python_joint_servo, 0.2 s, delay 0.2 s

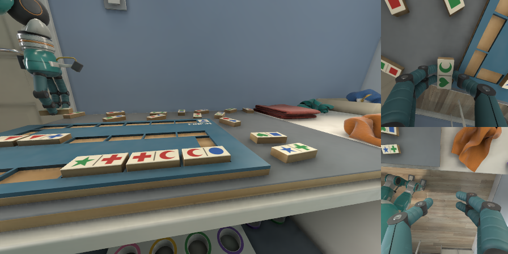R joints 126 120 -65 125 -60 107 -73, 335 -388 217, -1 0 -100, 37 -93 0, 44, tips 0 -31 146, 12 30 146, -12 30 147. L joints 119 98 -90 96 -78 83 -127, 510 437 69, 0 1 -100, -86 -50 0, 25, tips 0 22 145, 12 -20 147, -12 -20 147. Torso joints 320. Base. Head 6 17. Camera 180 9 126, 95 10 -30, 10 -99 0
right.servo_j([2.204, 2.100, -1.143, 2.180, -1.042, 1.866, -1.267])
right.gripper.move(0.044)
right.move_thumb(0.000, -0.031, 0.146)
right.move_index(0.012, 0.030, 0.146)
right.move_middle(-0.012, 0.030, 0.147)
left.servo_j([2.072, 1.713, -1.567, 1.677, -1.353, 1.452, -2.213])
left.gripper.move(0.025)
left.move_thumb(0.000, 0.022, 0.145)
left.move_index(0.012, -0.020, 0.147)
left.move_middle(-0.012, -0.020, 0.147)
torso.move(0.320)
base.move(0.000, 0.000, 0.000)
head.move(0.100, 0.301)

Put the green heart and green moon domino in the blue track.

right.servo_j([2.204, 2.099, -1.142, 2.180, -1.042, 1.867, -1.266])
left.servo_j([2.151, 1.536, -1.560, 1.819, -1.361, 1.462, -1.979])
left.gripper.move(0.010)
left.move_thumb(0.000, 0.011, 0.142)
left.move_index(0.012, -0.012, 0.144)
left.move_middle(-0.012, -0.012, 0.144)
head.move(0.098, 0.301)
